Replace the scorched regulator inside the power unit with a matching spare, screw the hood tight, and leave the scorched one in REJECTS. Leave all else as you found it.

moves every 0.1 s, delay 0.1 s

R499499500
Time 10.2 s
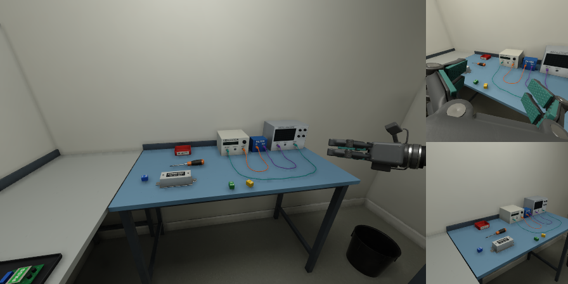C523 R602553364436522574576535555112e681618239

B505500500
B516500500
R499501502 B531500500
B544500500
B552500500
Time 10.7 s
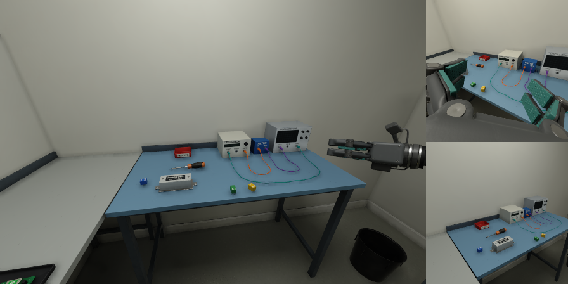C523 R602553364436521574576534555112e681618237

B554500500
B550500500
B542500500
B531500500
B516500500
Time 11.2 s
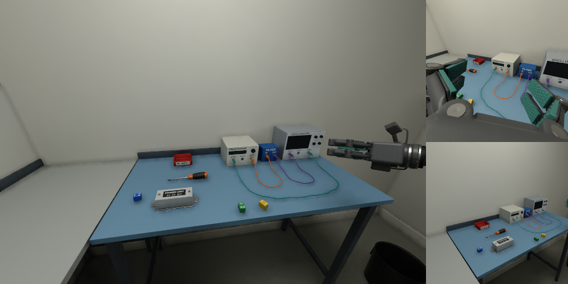C523 R602553364436522574576535555112e681617237

hold
hold
hold
hold
hold
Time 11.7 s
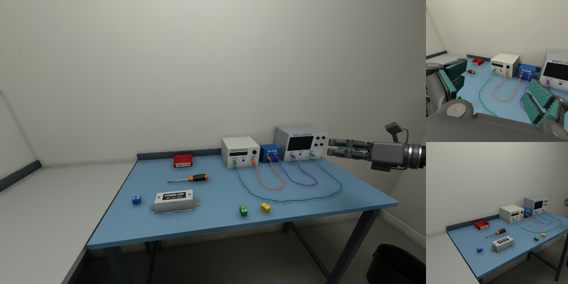C523 R602553364436522574576535555112e681617239

hold
hold
R488503503495501502500
R475508507489503503492
R461512512484505505500
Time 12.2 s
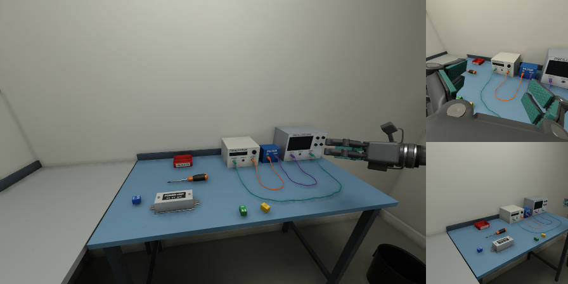C523 R598554365437524574576539552112e681616240

R451514515480507506488
R445517516477509507500
R443518517477510507495
R444517517478511507500
R445518517478513506495
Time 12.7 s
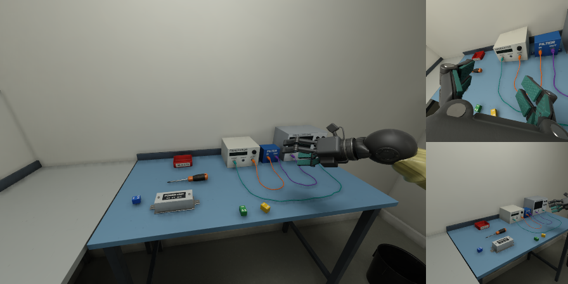C523 R571563374443546569575563520094e684593259

R447518517478514506500
R444518517478515506495
R445517516480515505500
R447517515481516505496
R448516515481517505500e460454559
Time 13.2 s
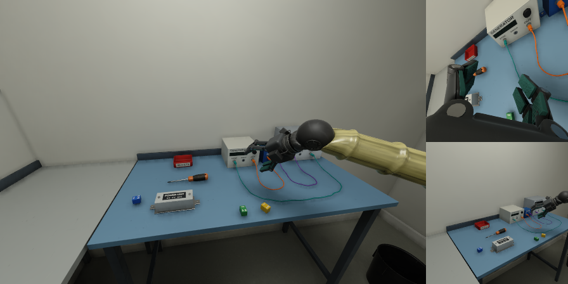C523 R542573383455567560567569472080e674563291

R448516516482517503495e455459558
R447517516483518503500
R447517516484519503495
R447517516484519502500
R446517516484520501495
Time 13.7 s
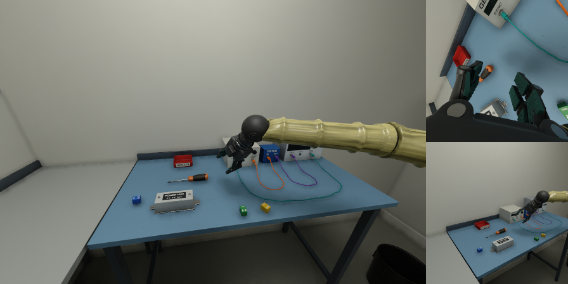C523 R513583392469583547545556431067e648540322

R447517515486520500500
R451515514488520500500e437484537
R460512512491517500500
R472509509494512500500
R485503504497506500500
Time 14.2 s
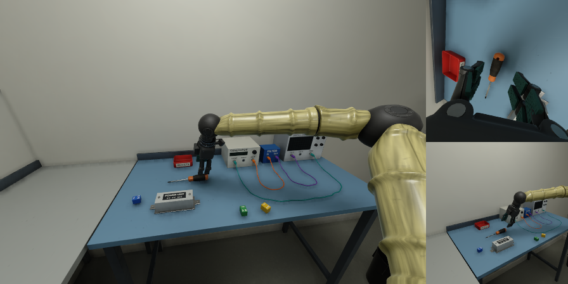C523 R488592399484593534517536408062e614528343

R495501501499502500500
R500500500
hold
hold
R498507504495499498496
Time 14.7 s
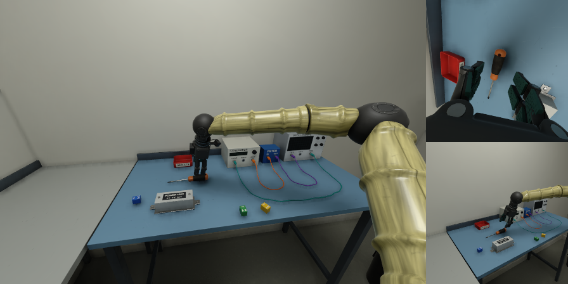C523 R485592400486593533513535407062e608527346

R496517510489499495492
R493527516483500492500
R492531518480500491497
R494531514484500493500
R496529509490500496497e480520515
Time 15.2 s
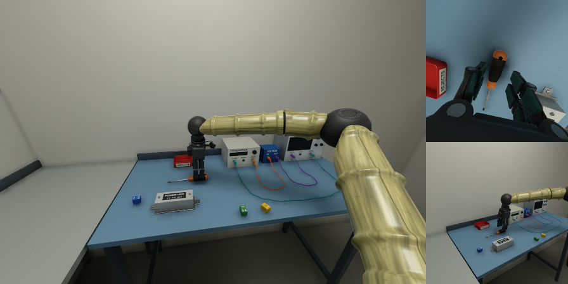C523 R482604407497600506516507402051e596532354

R498524503495500498500
R499520501499500499480
R500511500
R500503499
hold
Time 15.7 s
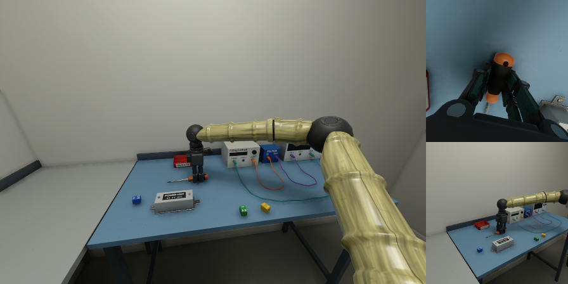C523 R481614409500600500516500401032e590539359

hold
R500502499500500500494
hold
hold
R500491499
R500480499499499500500
